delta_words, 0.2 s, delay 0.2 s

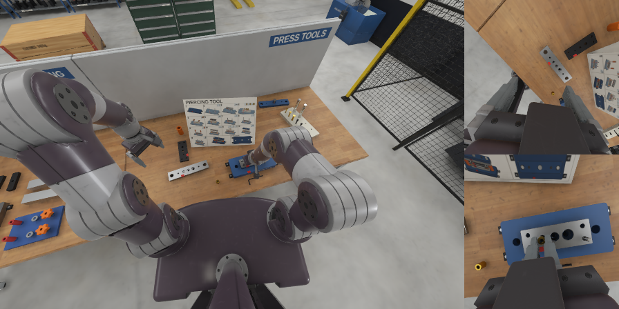R 95 782 417, -12 91 39, 96 0 29, 15. L -331 551 322, -1 100 1, 50 0 86, 94. Base. Camera 863, 0 86 50, 100 0 0

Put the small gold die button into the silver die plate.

R down 9 away 1 tipaway 0 close 15 L right 0 B500500500
